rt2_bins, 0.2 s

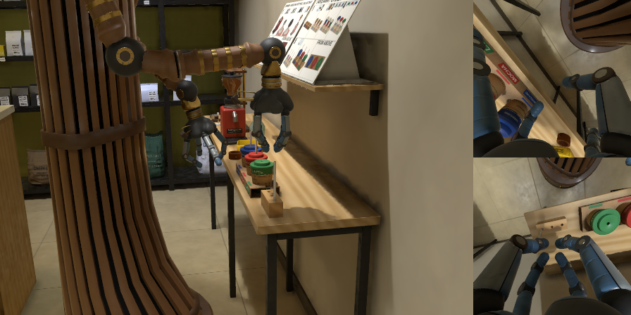R 530 102 216, 0 1 -100, 30 95 1, 26, tips 0 -23 179, 22 0 179, 0 23 179, -23 0 179. L 173 283 69, 25 11 -96, -61 -76 -24, 60, tips 0 40 171, 146 0 157, 0 -39 171, -143 0 160. Base. Camera 1163 -1161 578, -50 82 -27, 86 51 -2

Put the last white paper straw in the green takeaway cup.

0 140 110 121 127 128 124 221 128 128 128 128 128 128 128 128 128 128 128 128 128 128 128 128 128 128 177 128 128 128 128 128 128 128 128 128 128 128 128 128 128 128
